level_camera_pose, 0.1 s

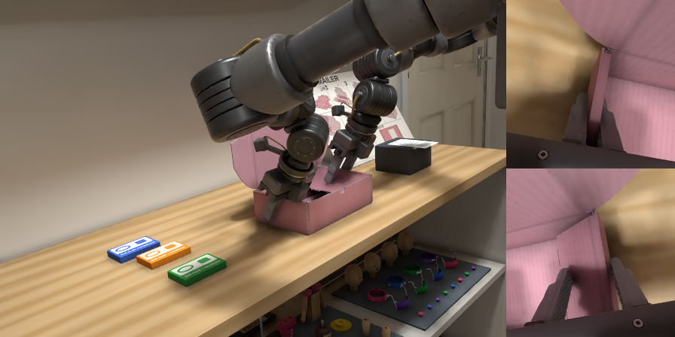R 169 324 1108, -41 88 24, 68 12 72, 46. L 7 354 974, -38 83 40, 72 0 69, 9. Base. Camera 384, -2 25 97, 100 9 0
R542581527459588524568512572046 L502588493462583540572500569009 B500500500

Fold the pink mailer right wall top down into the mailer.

R542584530461583540572501569046 L502589494461582542573500569000
